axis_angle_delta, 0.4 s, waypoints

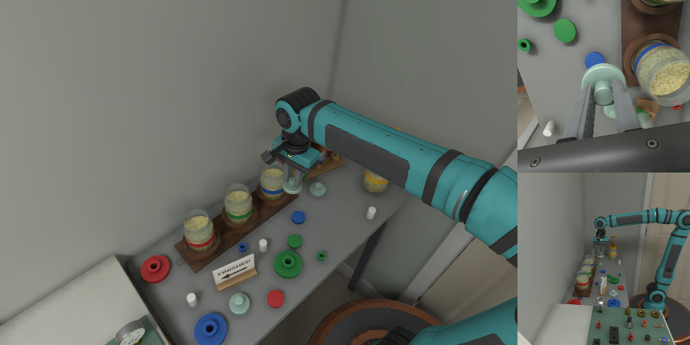R 512 -86 956, 0 0 -100, 100 3 0, 20. Camera 194 389 1595, 46 -50 -73, -75 -67 -2

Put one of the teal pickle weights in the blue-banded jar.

position: 8.1 -2.4 2.5; rotation: -0.01 0.00 -1.00 18.5; gripper: 1.4
